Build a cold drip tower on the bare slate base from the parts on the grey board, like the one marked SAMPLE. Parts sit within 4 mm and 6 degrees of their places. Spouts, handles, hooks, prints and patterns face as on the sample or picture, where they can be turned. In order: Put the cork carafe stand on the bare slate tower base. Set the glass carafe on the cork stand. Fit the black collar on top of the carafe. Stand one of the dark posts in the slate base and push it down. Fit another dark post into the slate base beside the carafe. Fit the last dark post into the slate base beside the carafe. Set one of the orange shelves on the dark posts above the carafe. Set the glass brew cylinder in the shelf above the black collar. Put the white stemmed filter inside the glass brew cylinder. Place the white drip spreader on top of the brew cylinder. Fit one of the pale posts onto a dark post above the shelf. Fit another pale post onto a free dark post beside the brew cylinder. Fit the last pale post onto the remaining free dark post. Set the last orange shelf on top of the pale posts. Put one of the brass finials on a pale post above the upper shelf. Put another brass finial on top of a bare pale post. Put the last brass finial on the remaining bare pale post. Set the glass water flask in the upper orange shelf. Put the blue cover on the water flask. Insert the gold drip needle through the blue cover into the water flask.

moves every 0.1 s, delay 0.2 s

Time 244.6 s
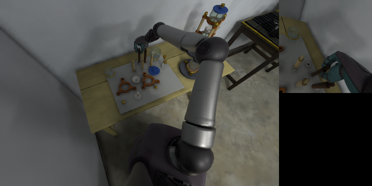C563 R499656413496600502414496551012t515533625i524561625m506560625r490540566l478539559e559574325

Rr500500497
Ri498492497r500500497l501500498
Rl501500498
Rr500500497l500500498
Rt502515495l500500498
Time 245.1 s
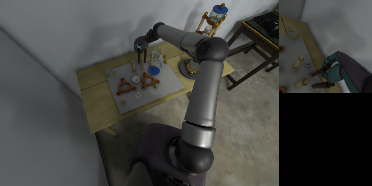C563 R499656413496600502414496551010t515535624i523561625m506559625r490540561l479540555e559574325

hold
R501499499r500501498l500501498
hold
R502499499
Rr499501499l500501499
R501498498
hold
Rr500501499
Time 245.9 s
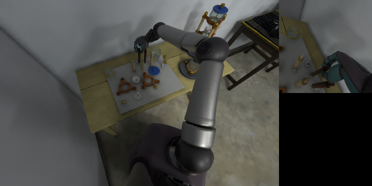C563 R499656413496600502414496551010t515535624i523561625m505559625r490541557l478541552e559574325

R501493499
R501485499
R500472499
R500461499
R500449499
